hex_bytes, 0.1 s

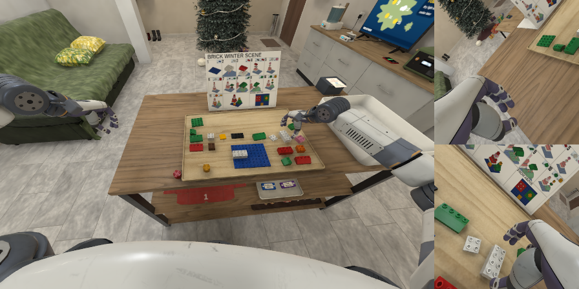R 343 499 489, 0 100 0, -23 0 97, 69, tips 15 5 125, 24 89 125, 7 89 125, -10 40 66, -22 39 60. L -391 374 379, 0 100 0, -26 0 -97, 16, tips 15 -31 124, 24 -62 126, 6 -62 125, -10 -40 66, -22 -39 60. Base. Head 5 51. Camera 1364, 0 78 63, 100 0 0

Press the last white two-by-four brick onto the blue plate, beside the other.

7F9805848800800800452800800800800800800800800800800800800800800800800800800800800800D5E800800800800800800800800800800800800800800800800800800800800
